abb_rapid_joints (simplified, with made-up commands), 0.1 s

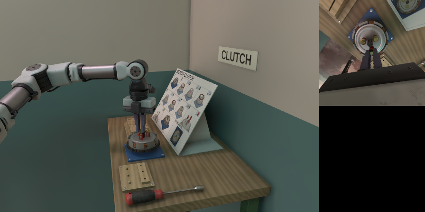R joints -56 107 85 98 72 93 -82, 748 43 104, 0 0 -100, 63 -78 0, 9. Torso joints 570. Base. Camera 345 -682 464, 53 79 -31, 82 -57 -2
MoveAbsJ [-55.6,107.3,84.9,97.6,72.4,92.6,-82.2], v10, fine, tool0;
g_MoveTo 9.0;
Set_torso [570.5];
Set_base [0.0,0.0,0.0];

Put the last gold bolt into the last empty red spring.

MoveAbsJ [-55.6,107.1,85.2,97.8,72.6,92.3,-82.3], v20, fine, tool0;
g_MoveTo 0.0;
